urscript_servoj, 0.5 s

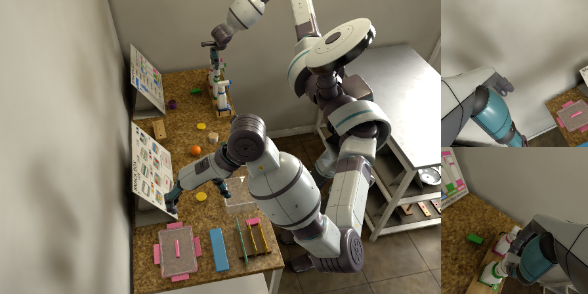R joints 31 128 -43 121 -102 59 -62, 396 -708 249, 0 11 -99, -4 -99 -11, 16, tips 21 39 153, 33 74 155, 9 76 154. L joints 108 58 -34 96 71 -111 24, 664 447 634, 0 0 -100, -100 0 0, 119, tips 21 14 152, 30 -130 154, 6 -130 154. Torso joints 496. Base. Camera 703 980 1398, -12 -67 -73, -98 21 -3
servoj([0.5456, 2.2266, -0.7448, 2.1053, -1.7802, 1.0291, -1.0896]) # right
rq_move(222) # right
set_thumb([0.021, 0.039, 0.153]) # right
set_index([0.033, 0.074, 0.155]) # right
set_middle([0.009, 0.076, 0.154]) # right
servoj([1.8834, 1.0140, -0.5944, 1.6727, 1.2399, -1.9440, 0.4206]) # left
rq_move(0) # left
set_thumb([0.021, 0.014, 0.152]) # left
set_index([0.030, -0.130, 0.154]) # left
set_middle([0.006, -0.130, 0.154]) # left
set_torso([0.496])
set_base([0.000, 0.000, 0.0000])

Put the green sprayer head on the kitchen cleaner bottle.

servoj([0.5584, 2.2014, -0.7673, 2.0690, -1.7300, 1.0035, -1.1285]) # right
rq_move(253) # right
set_thumb([0.027, 0.074, 0.139]) # right
set_index([0.030, 0.053, 0.146]) # right
set_middle([0.008, 0.061, 0.147]) # right
set_base([0.000, 0.000, 0.0001])
